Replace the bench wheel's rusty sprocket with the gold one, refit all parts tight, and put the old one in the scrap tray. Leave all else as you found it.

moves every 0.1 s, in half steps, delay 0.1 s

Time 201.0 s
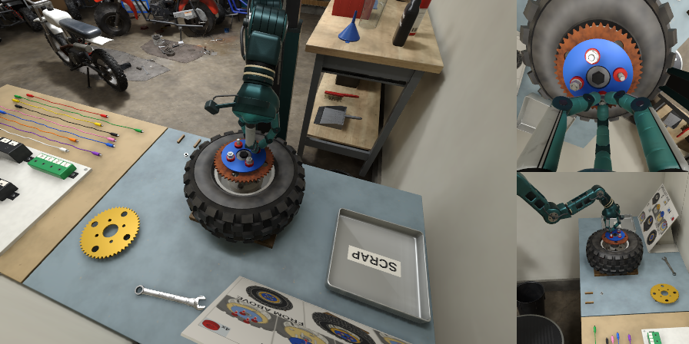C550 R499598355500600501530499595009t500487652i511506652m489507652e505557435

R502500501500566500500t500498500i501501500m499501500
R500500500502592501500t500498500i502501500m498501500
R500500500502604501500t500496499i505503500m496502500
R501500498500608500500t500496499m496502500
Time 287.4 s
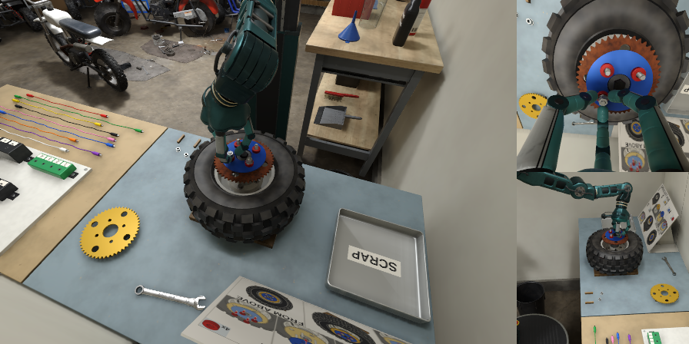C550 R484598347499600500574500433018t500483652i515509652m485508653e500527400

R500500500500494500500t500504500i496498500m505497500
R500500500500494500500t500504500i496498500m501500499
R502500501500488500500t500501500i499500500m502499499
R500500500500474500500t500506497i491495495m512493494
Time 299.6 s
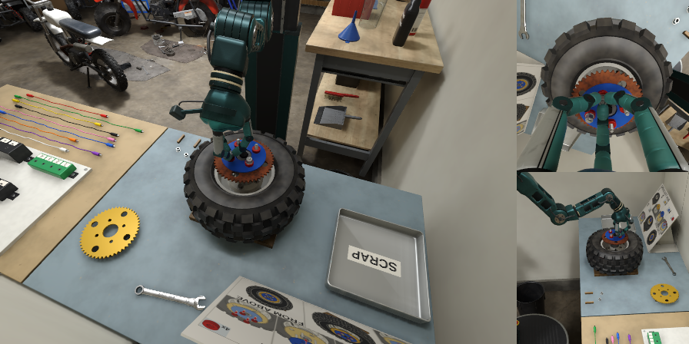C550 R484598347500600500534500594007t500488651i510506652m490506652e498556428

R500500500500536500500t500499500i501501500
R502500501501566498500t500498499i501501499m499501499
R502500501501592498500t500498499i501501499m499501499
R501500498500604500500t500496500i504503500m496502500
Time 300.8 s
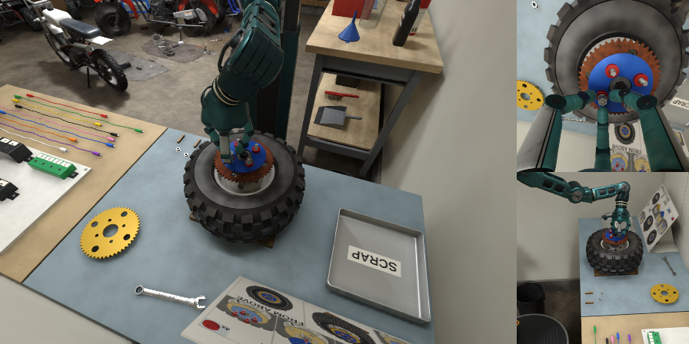C550 R484598347500600500582500443024t500480652i517510652m482510652e501531403

R499500502501514498500t500500501
hold
R500500500
hold
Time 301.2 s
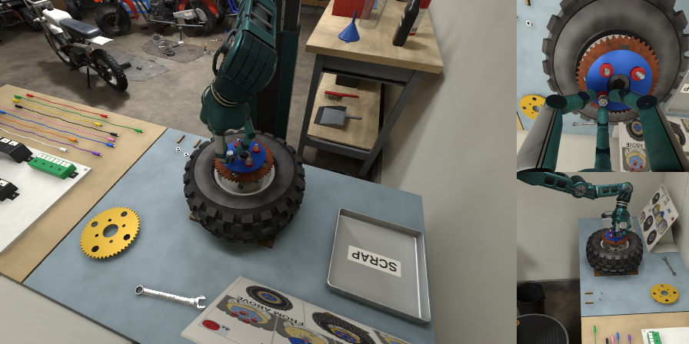C550 R484597348500600500573500432024t500480653i517510652m482510652e500526400

hold
R500498500499498502500t500506500i496498500m504498500
R500498500499496502500
R502502501500496500500t500506500i496497500m504497500
R500500500500496500500t500506500i495497500m504497500
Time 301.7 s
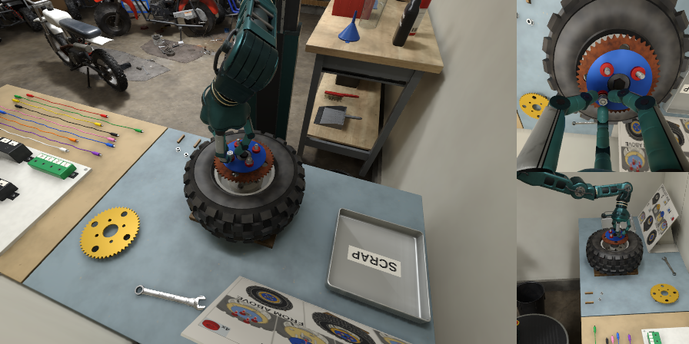C550 R484597347500600500574500433017t500484653i515509653m485509653e500527401

R500500500500496500500t500506500m504497500
R501500498500494500500t500501499m501500500
R501500498500486500500t500508495i491495494m509495494
R500502500500474500500t500516491i482490488m518490488
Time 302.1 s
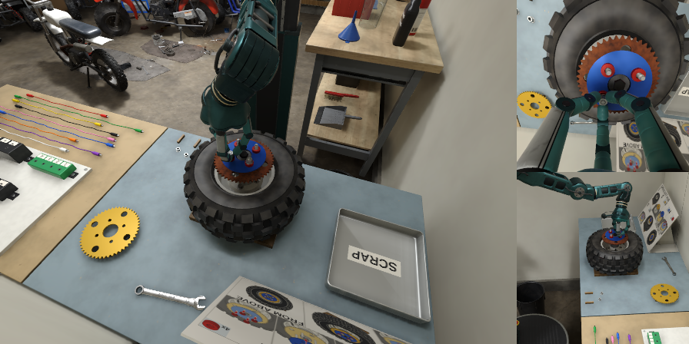C550 R484597347500600500576500435012t500487654i512507653m487508653e501528401

R501502498500442500500t500521488i476486483m524486483
R501500498500408500500i478487484
R501498498500394500500m521487485
R501498498500390500500
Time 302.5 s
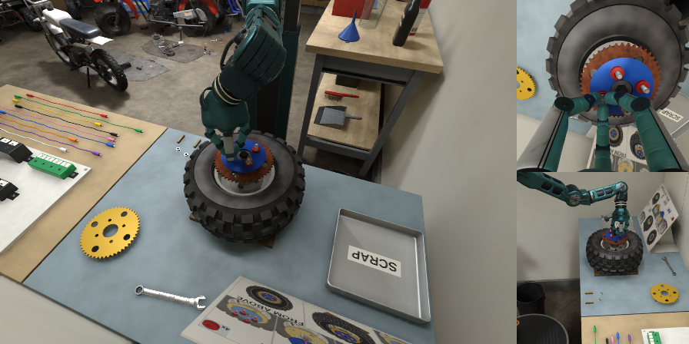C550 R484598347500600500596500473007t500489652i510506652m489506651e503539409

R502500501497390500500
R502500501497390500500
R502500501500390500500
R502500501500396500500
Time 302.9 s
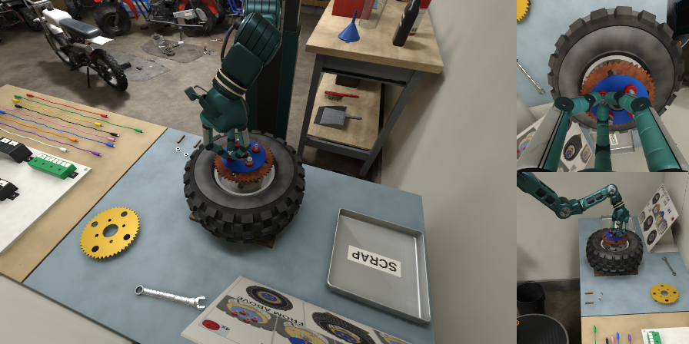C550 R484598347500600500584500554007t500488652i510506652m489506651e502552422

R502498501498422499500
R502498501498450499500
R502500501500472500500
R502500501500486500500t500517490i481488487m518489488
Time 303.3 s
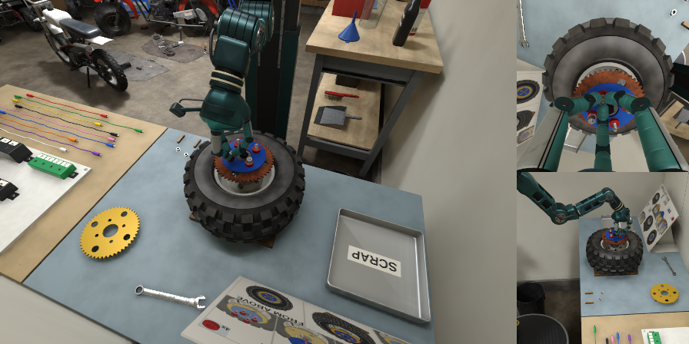C550 R484598347500600500539500592007t500489652i510506652m489506651e499556427

Rt500514492i485491490m514491491
Ri485491490m514491491
Rt500516491i483489488m517490489
Rt500518490i480488486m519488487
Rt500514493i484490490m515490491
R502498501500502500500t500505498i494497497m505497497
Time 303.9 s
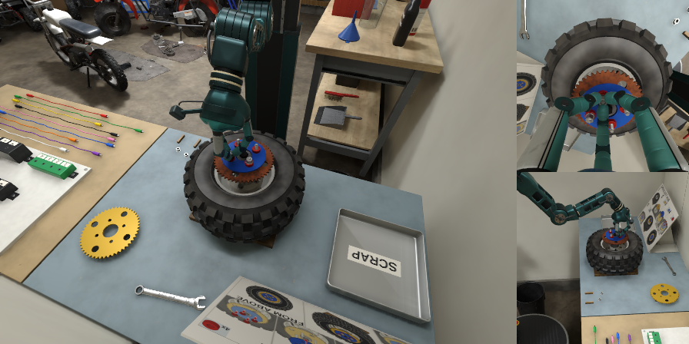C550 R484598347500600500533500594007t500489652i510506652m489506651e498556428

R502498501500508500500t500499500i501500500m499500500
R502498501500520500500t500499500i501501500m499501500
R502500501500536500500t500498500i501501500m499501500
R500500500501566498500t500498499i502501499m498501499
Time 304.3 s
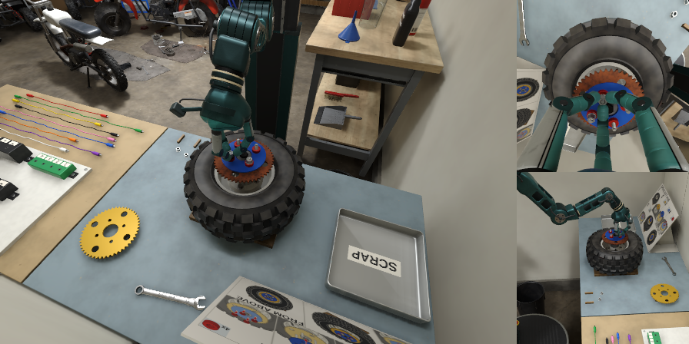C550 R484597347500600500544501590012t500486653i512507652m488507652e499556427

R500500500501592498500t500495499i505503500m495503500
R501500498500604500500t500494499m496502500
R501500498499608502500m497502501
R500498497502608501500t500499500
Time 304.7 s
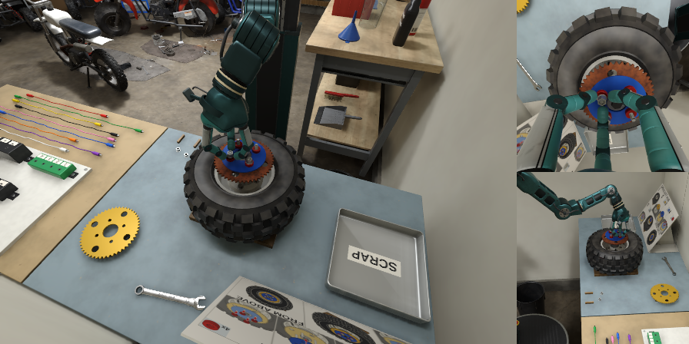C550 R484598347501600500591499541022t500480652i516509652m484509652e502552421

R500498497502606501500
R498498499500606500500
R500500500500602500500
R499498502500578500500
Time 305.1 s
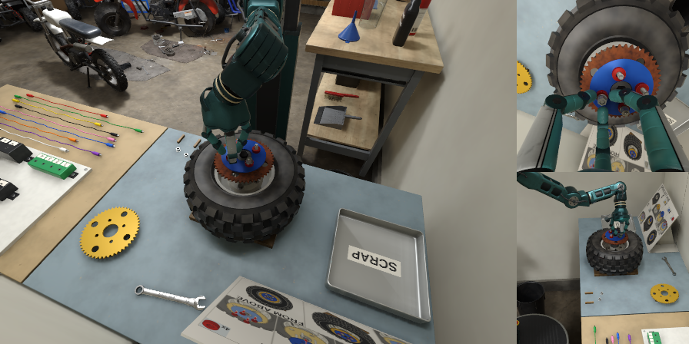C550 R484598347500600499592499462023t500480652i517510652m483510652e503539409

R499498502500550500500
R500500500501528498500
R500498500501514498500
hold
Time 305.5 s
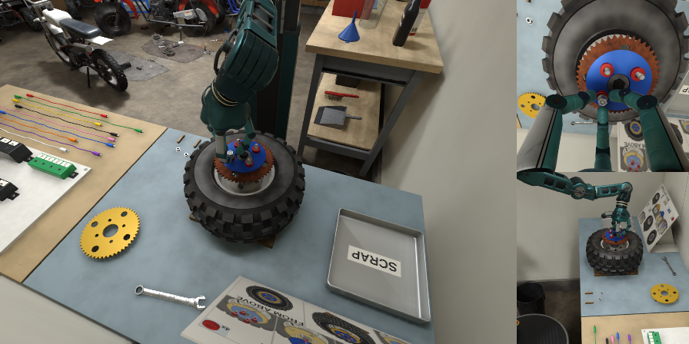C550 R484597347500600500574500432023t500480652i517510652m483510652e501527401

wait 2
R500502500500498500500t500504500i496498500m504498500
R500502500500496500500
R500500500500496500500t500504500i496498500m504498500
R500500500500496500500t500504500i496498500m504498500
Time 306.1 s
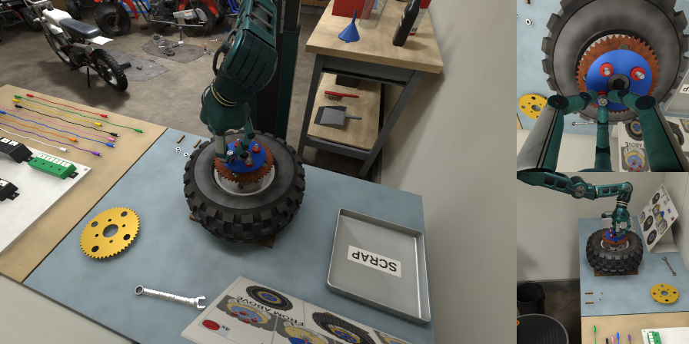C550 R484597347500600500574500433018t500483652i515509652m485508652e500527400

R500500500500494500500t500504500i496498500m504498500
R500500500500494500500t500504500i496498500m500500501
R500500500500488500500t500503499i495497498m504497498
R500500500500474500500t500510494i487492491m514492491
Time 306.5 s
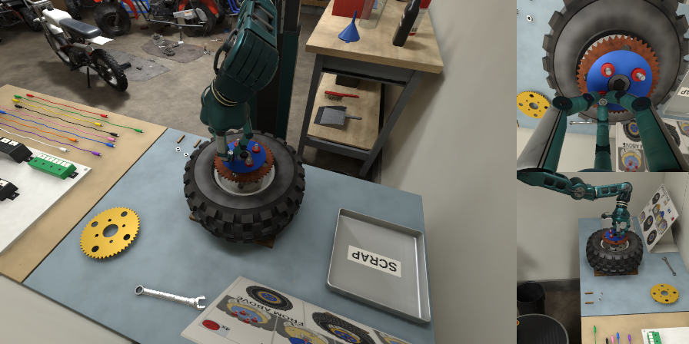C550 R484597347500600500576500436012t500486653i512507653m487507653e501528401

R500502500500440500500t500513492i483490488m519489488
R500500500500408500500t500512493m517490489
R500498500499394502500t500512493i483491489m517490489
R502500501499392502500t500514492i481489487m519489487
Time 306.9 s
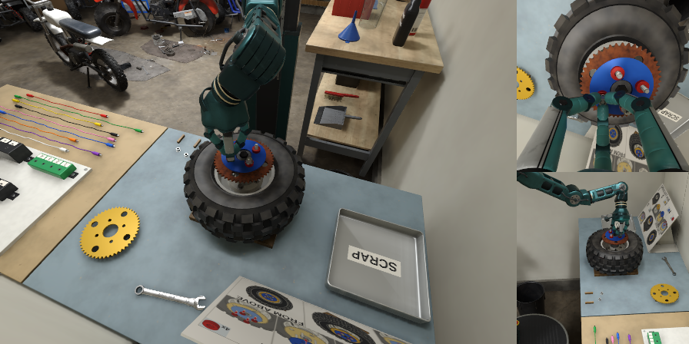C550 R484598347501600500596499474008t500488651i510506652m489506652e502539409

R502500501499392502500t500516491i479488486m521488486
R500500500500390500500t500517491i479488485m522487485
R500498500500390500500
R500498503498396499500
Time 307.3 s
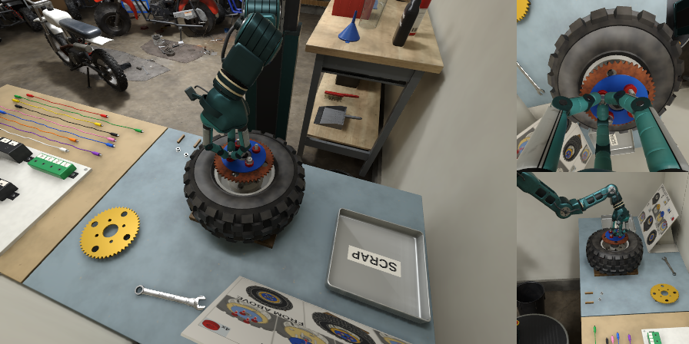C550 R484598347500600501584500554007t500488651i510506651m490506651e502552421

R500498500498422499500
R500500500499450502500
R500500500500472500500
R500498500500486500500
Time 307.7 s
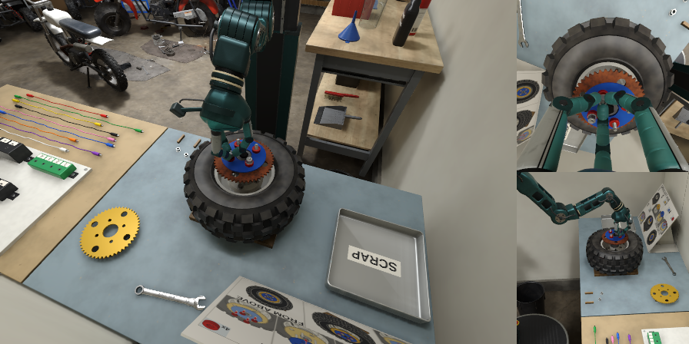C550 R484598347499600500539500592007t500488651i510506651m490506651e499556427

R500500500500494500500
hold
hold
R500498500500504500500t500509495i489493493m511493493
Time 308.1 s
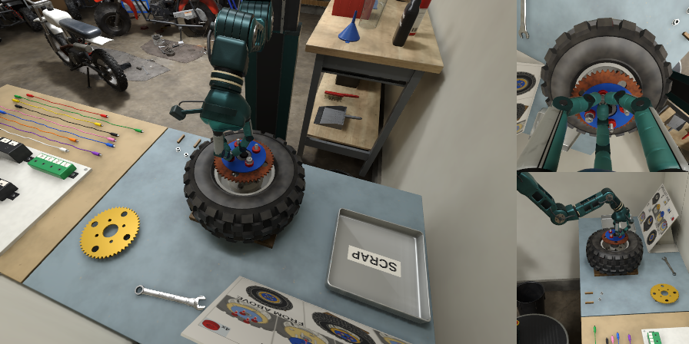C550 R484598347499600500532500595007t500488651i510506651m490506651e498556428

R500498500500510500500t500501500i500500501m501500500
R500498500500522500500t500499500i501500500m499500500
R500500500500536500500t500498500i501501500m499501500
R502500501501564498500t500498499i501501499m499501499
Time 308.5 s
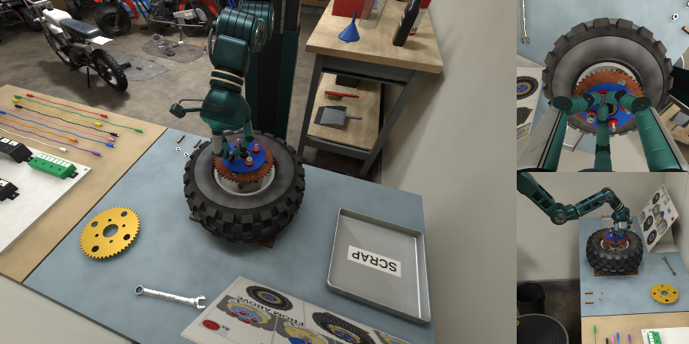C550 R484597347500600500541501591011t500487652i512507653m488507652e499556427

R502500501501592498500t500498499i502501499m498501499
R500500500500606500500t500495500i504502500m496502500
R500500500499608502500t500495501i504502501m496502501
R501500498502606501500i503502501m497502501
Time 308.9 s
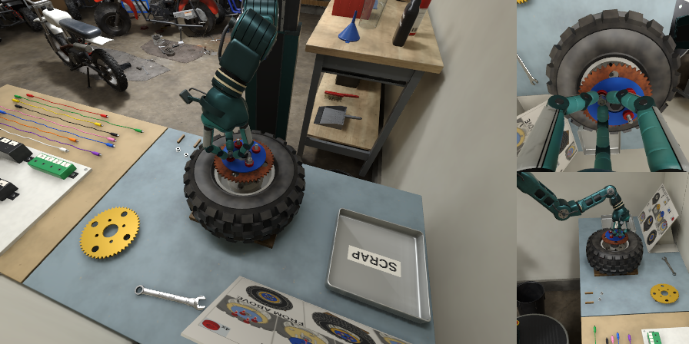C550 R484597348501600500587499550016t500483651i514508651m486508651e502552421

R501500498502606501500t500499501
R500498497500606500500
R498498499500602500500
R497498500500578500500
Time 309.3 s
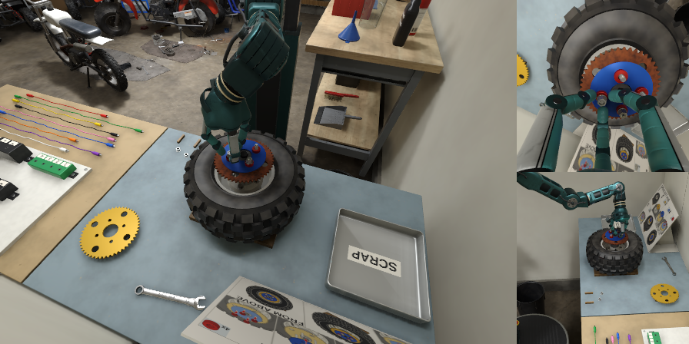C550 R484598347500600499596500471023t500480653i517510652m483510652e503539409

R499498502500550500500
R500500500501528498500
R500500500501514498500
hold
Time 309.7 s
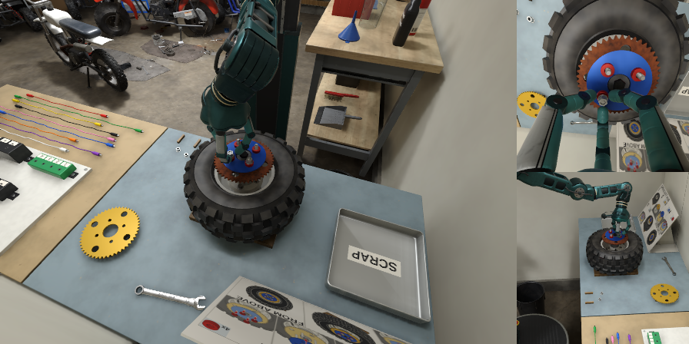C550 R484597347500600500575500433023t500480653i517510652m483510652e500527401

hold
R500500500500500500500
hold
Rt500504500i498499500m502499500
R500500500500498500500t500506500i496498500m504498500
R500500500500496500500t500506500i496498500
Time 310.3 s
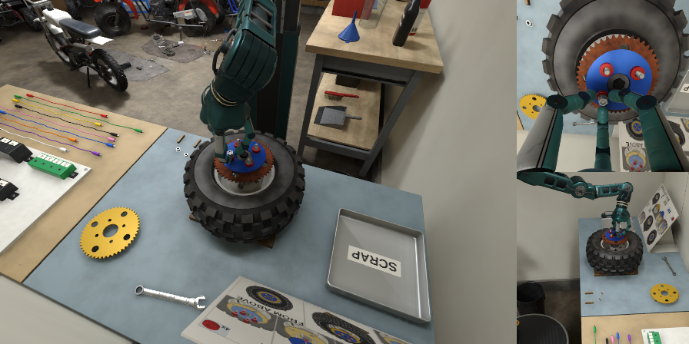C550 R484597347500600500573500432022t500481653i516510652m483510652e500526400

R500500500500494500500t500506500i496497500m504497500
Rt500506500i496497500m504497500
R500500500500496500500t500501499i495497500m504497500
R501500498500494500500t500505497i494497497m506497497
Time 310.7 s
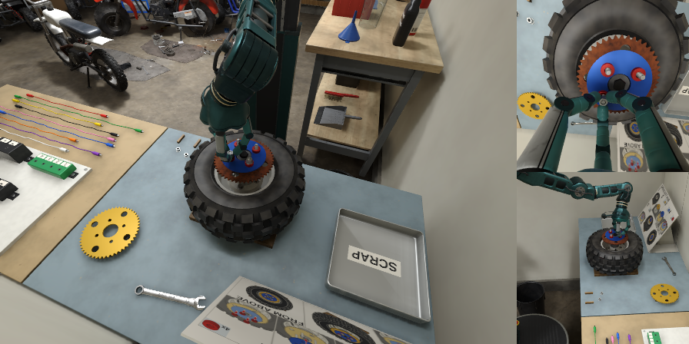C550 R484597347500600500575500434011t500487654i513507653m487507653e500527401

R501500498500488500500t500513493i485491490m514492490
R500500500500474500500t500520489i478487484m522487484
R500500500500440500500t500515492i484491489m516490489
R501498498497408500500
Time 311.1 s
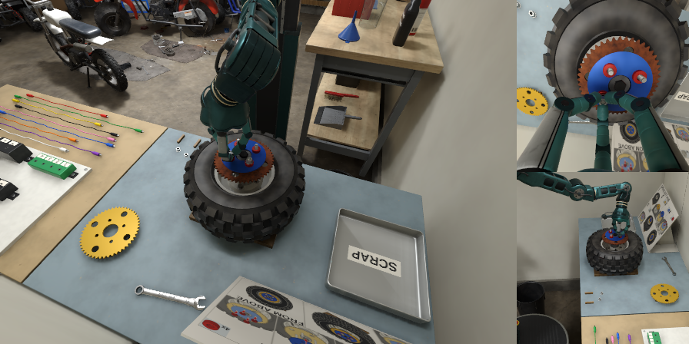C550 R484597347500600500582500443008t500488652i511506652m489506652e501531403

R503498500497394500500i483490489
R502500501499392502500t500517491i481489487m518489488
R502500501500390500500t500518489i479488485m521488485
R502500501500390500500t500519489i478487484m522487485
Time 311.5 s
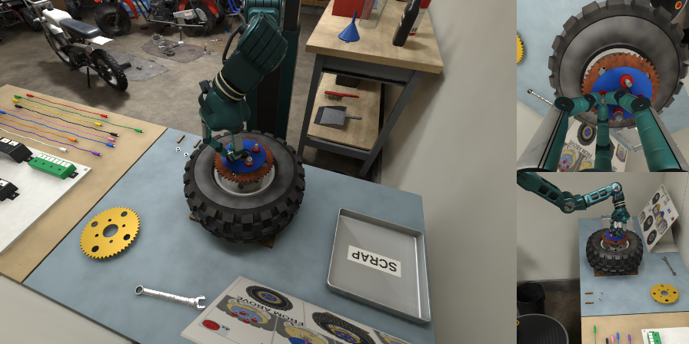C550 R484597347500600500599500515008t500489652i511506652m489506652e503547416

R502500501500392500500
R502498501498396499500
R502498501498420499500
R502498501498450499500
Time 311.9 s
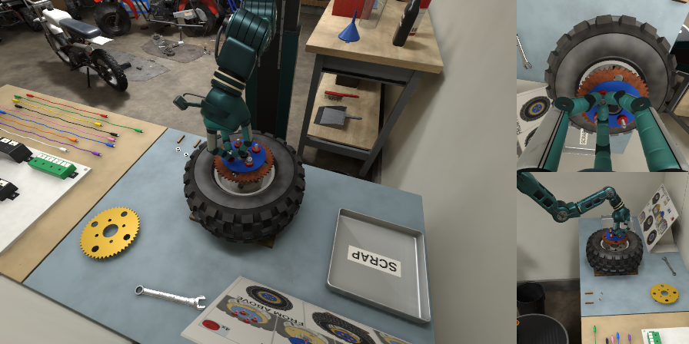C550 R484597347500600501557500582007t500489652i510506652m489506652e500555426

R502498501498472499500
R502498501498486499500t500516491i481489487m518489487
R502498501500494500500t500513493i485491490m515491490
Ri485491490
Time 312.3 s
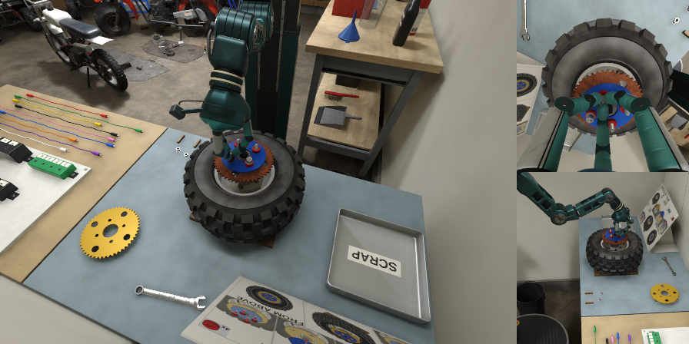C550 R484597347500600499533501594007t500489652i510506652m489506652e498556428

Ri485491490
Ri485490490
Rt500510495i488493493m511493493
R502498501500504500500t500504498i496497498m504497498
R502498501500510500500t500499500i501500500m499500500
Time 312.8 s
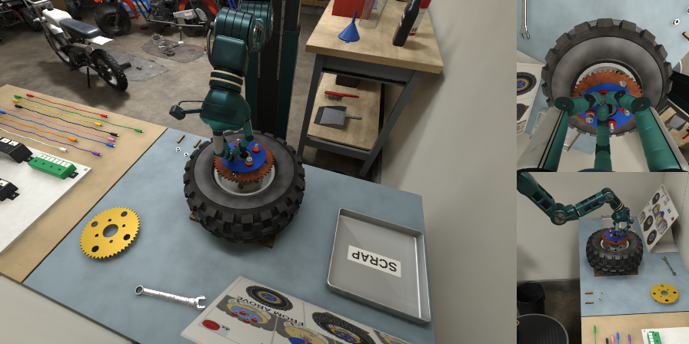C550 R484597347499600500533501594008t500488652i511506652m489506652e498556428

R502498501500520500500t500499500i501501500
R500500503501536498500t500499500i501501500m499501500
R500500503501566498500t500498499i502501499m498501499
R500500500500592500500t500494499i505503500m495503500
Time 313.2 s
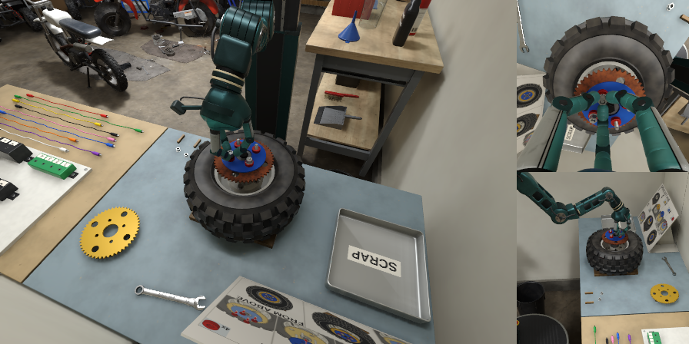C550 R484597347500600500554500584013t500485653i513507652m488507652e499556427

R501500498500604500500t500494499i504502500
R501500498500606500500
R501500498502606501500t500499500i501501500
R500498497502608501500
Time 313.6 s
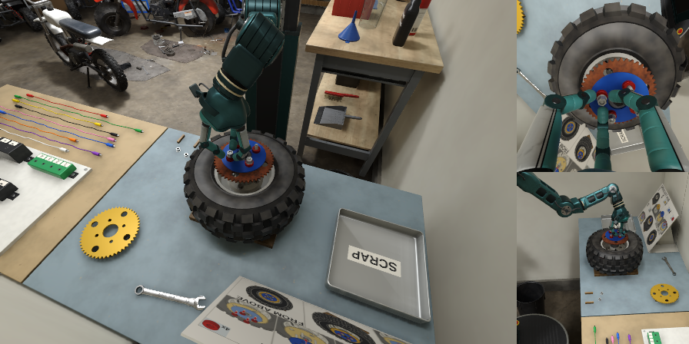C550 R484597348501600500598499522023t500479652i516509652m483510652e502550419

R498498499500608500500
R498498499500602500500
R500498500502576501500
R499498502502550501500
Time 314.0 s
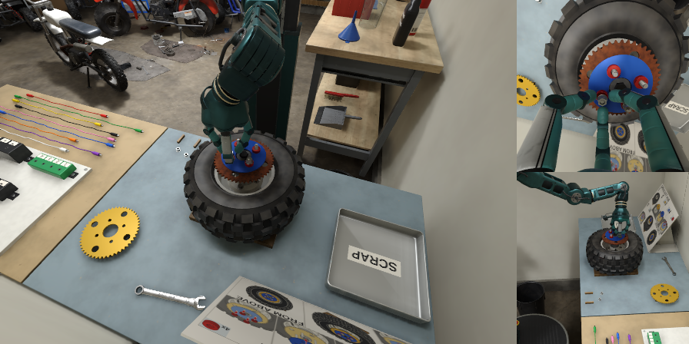C550 R484597347500600499585500447023t500480652i517510652m483510652e502535405

R499500502500528500500
R500500500498514499500
R500500500
hold
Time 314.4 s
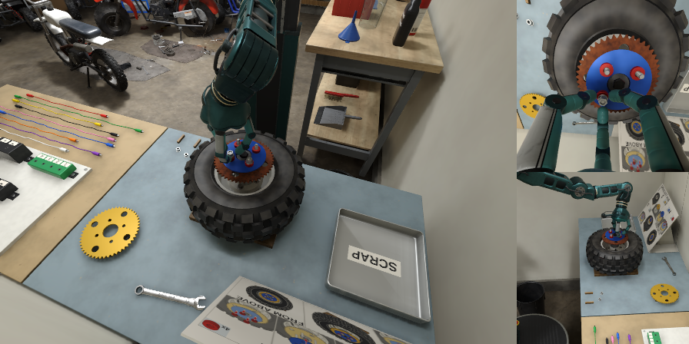C550 R484597347500600499573500432023t500480652i517510652m483510652e500527400

hold
Rt500502500i498499500m502499500
R500500500500496500500t500504500i496498500m503498500
R500500500500494500500m504498500
Rt500504500i496498500m504498500
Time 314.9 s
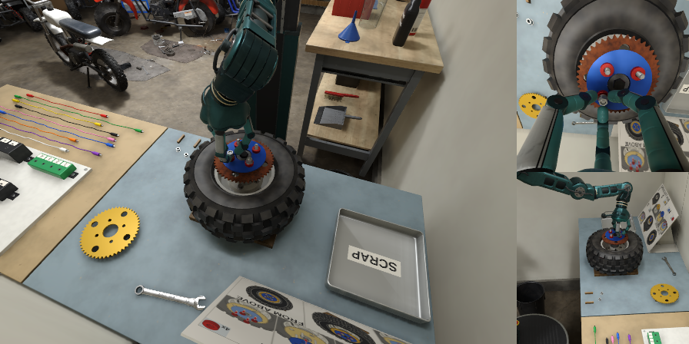C550 R484597347500600500574500433018t500482652i515509652m485509652e500528401

R500500500500496500500t500504500i496498500m504498500
R500500500500494500500t500504500i496498500m504498500
R500500500502486501500t500504500i501500500m499500500
R500500500502476501500t500503498i495497497m505497497
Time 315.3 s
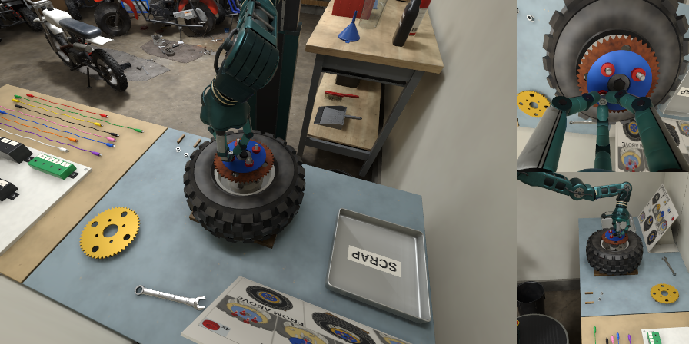C550 R484597347500600500577500437012t500486652i512507653m488507653e501529401

R500502500500448500500t500510494i485491491m514492491
R501500498498422499500t500516491i477487485m523487485
R502500501500412500500t500517491i477487484m523487485
R502500501500408500500m522488485
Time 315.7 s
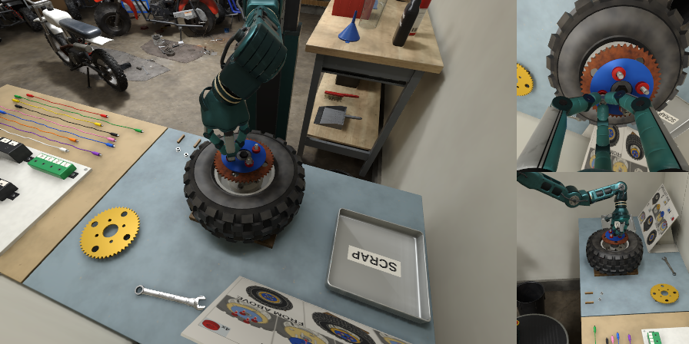C550 R484597347500600500597500477008t500488651i510506652m490506651e502538408

R502498501500408500500
R502500501500408500500t500517490
R500500500500408500500
R500498503498412499500
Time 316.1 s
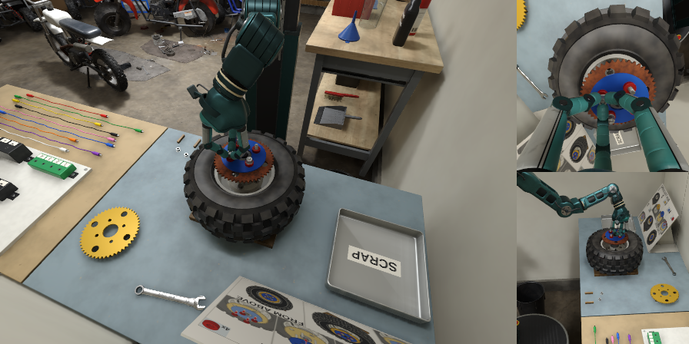C550 R484597347500600501589500545007t500488651i510506652m490506651e502550419

R499498502497432500500
R500500500499452502500
R500500500500472500500
R500498500498486499500
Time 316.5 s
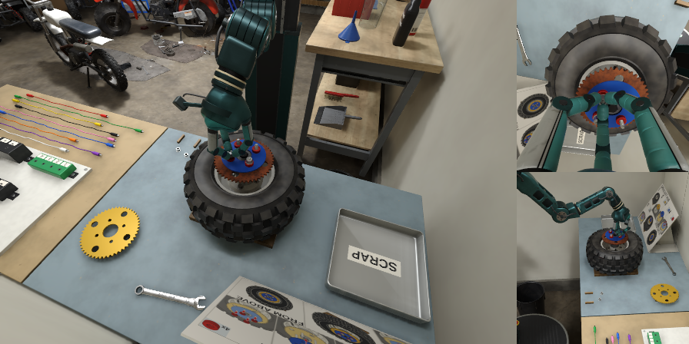C550 R484597347499600500559500581007t500488651i510506652m490506651e500555425

hold
hold
hold
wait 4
R500496500501504498500t500509496i488493494m511494494
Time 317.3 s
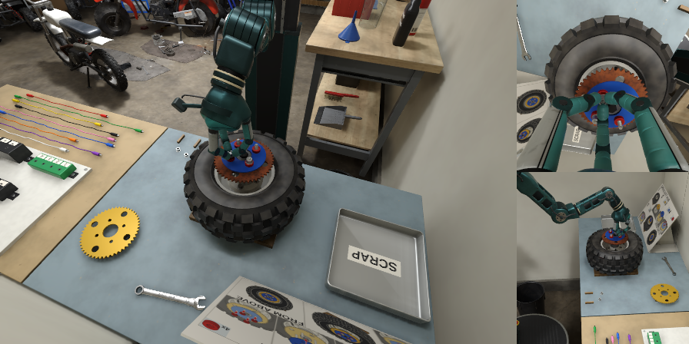C550 R484597347500600499556501583007t500488651i510506652m490506651e500556426

R500496500500510500500t500499500i499500500m501500500
R500498500500520500500i501500500m499500500
R502498501500534500500t500498499i501501499m499501499
R502500501500558500500t500498499i501501499m499501499
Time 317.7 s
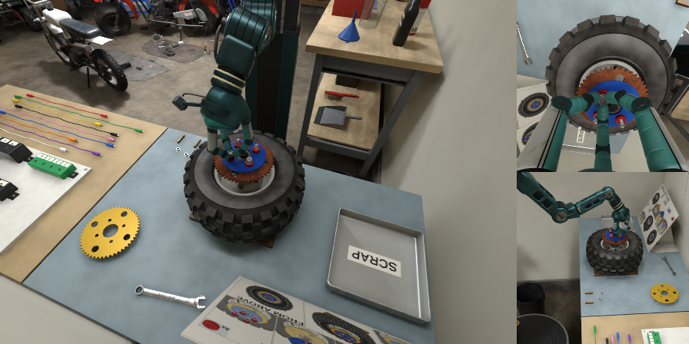C550 R484597347500600500563500578011t500486652i512507653m488507652e500555425

R500502500502580501500t500498500i502501500m498501500
R500500500502588501500t500497500i503502500m497502500
R500500500500588500500
R500500500500588500500t500499500
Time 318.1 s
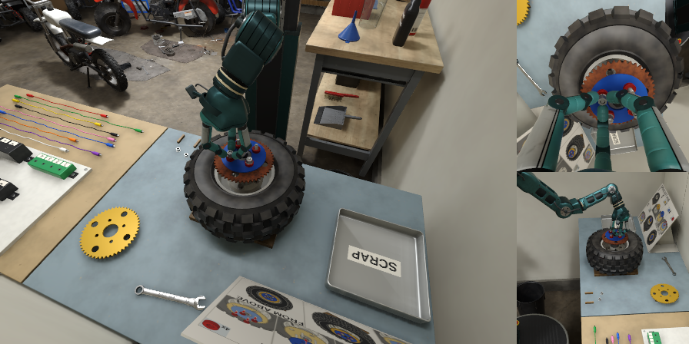C550 R484597347500600500594500534016t500484651i514508652m486508652e503550419

R500498500500590500500t500499501i502501501m498501501
R500498500500590500500t500498501
R498500499501586498500m498501501
R498500499501568498500i501501500
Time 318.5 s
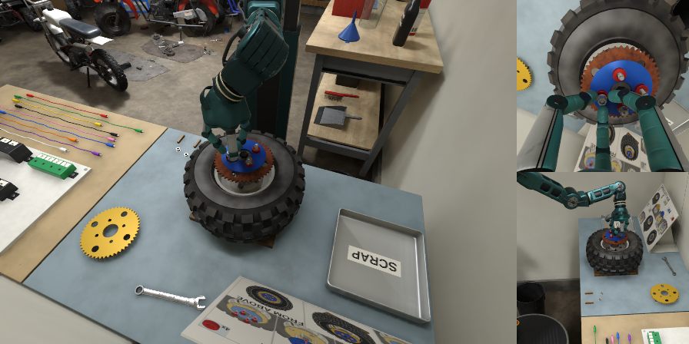C550 R484597348500600499594500467020t500481652i516509652m484509652e503538408

R500498500502546501500
R500498500500526500500
R500498500500514500500
hold
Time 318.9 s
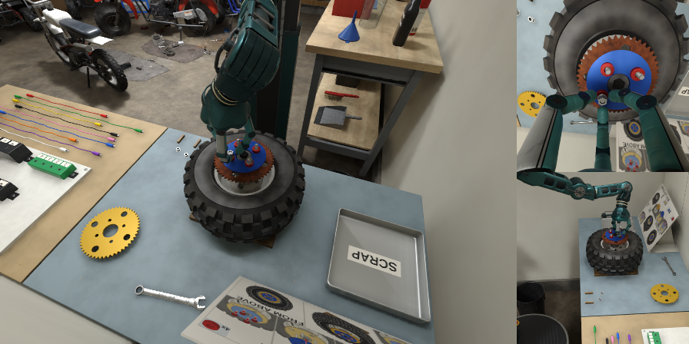C550 R484597347500600500575500434023t500480652i517510652m483510652e501527401

hold
hold
hold
hold
R500502500
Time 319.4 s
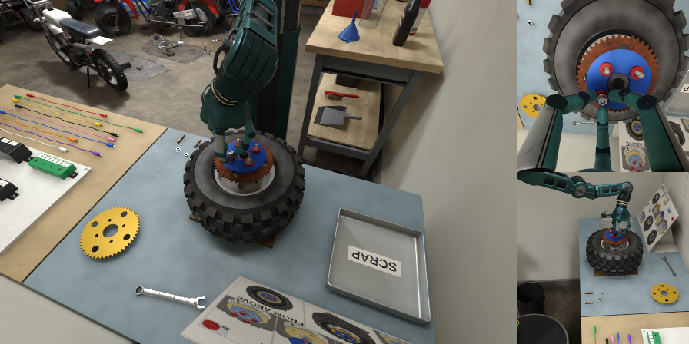C550 R484597347500600500573500432023t500480652i517510652m483510652e500526400

hold
hold
R500500500
hold
Rt500502500i498499500m502499500
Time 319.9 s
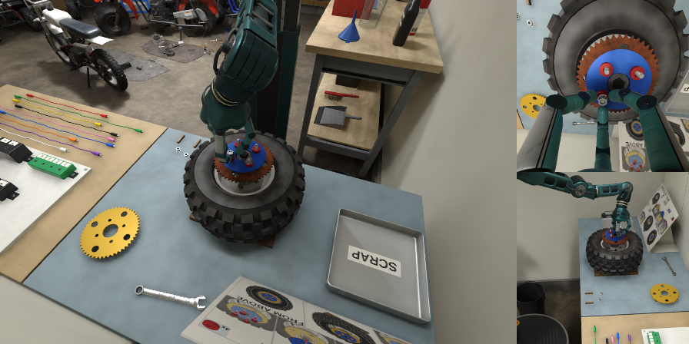C550 R484597347500600500573500432023t500480652i517510652m483510652e500526400

R500500500500498500500t500504500i496498500m504498500
Rt500504500i496498500
R500500500500496500500t500504500i496497500m504497500
R500500500500494500500t500504500i495497500m504497500
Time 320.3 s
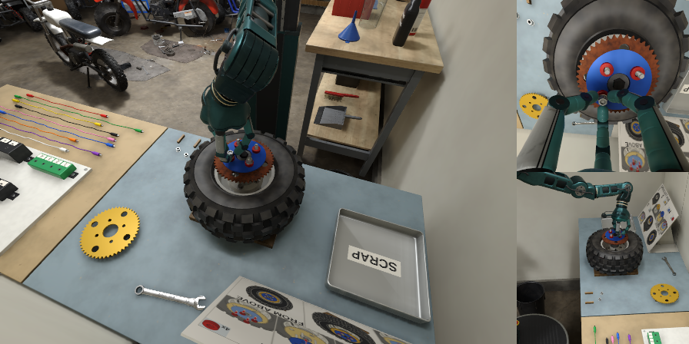C550 R484597347500600500574500432016t500484652i514508653m486508652e500526400

Rt500504500m504497500
R500500500500496500500t500502499i497498498m503498498
R500500500500494500500t500505497i493496495m507496495
R500502500500494500500t500508496i489494493m511494493
